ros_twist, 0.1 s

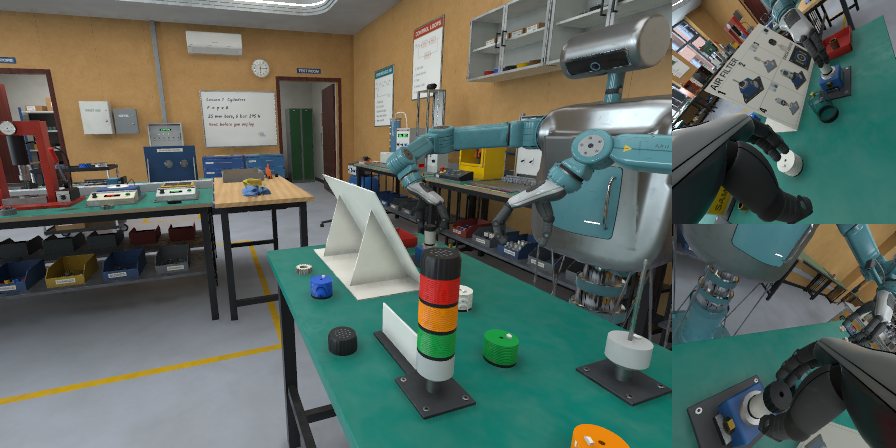R 494 -187 117, 0 0 -100, -43 90 0, 48, tips 15 16 124, 24 78 125, 7 79 125. L 463 133 163, 0 0 -100, -71 71 0, 60, tips 15 -9 124, 21 -84 125, 4 -84 125. Base. Camera 1084 731 398, -29 -92 -25, -95 31 -2

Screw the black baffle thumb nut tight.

right_twist: {linear: {x: -0.004, y: 0.000, z: -0.001}, angular: {x: 0.00, y: 0.03, z: 2.24}}
right_gripper: {position: 0.048}
right_thumb: {thumb_x: 0.000, thumb_y: 0.000, thumb_z: 0.000}
right_index: {index_x: 0.000, index_y: 0.000, index_z: 0.000}
right_middle: {middle_x: 0.000, middle_y: 0.000, middle_z: 0.000}
left_twist: {linear: {x: 0.000, y: 0.000, z: 0.000}, angular: {x: 0.00, y: 0.00, z: 0.00}}
left_gripper: {position: 0.060}
left_thumb: {thumb_x: 0.000, thumb_y: 0.000, thumb_z: 0.000}
left_index: {index_x: 0.000, index_y: 0.000, index_z: 0.000}
left_middle: {middle_x: 0.000, middle_y: 0.000, middle_z: 0.000}
cmd_vel: {linear: {x: 0.000, y: 0.000}, angular: {z: 0.00}}
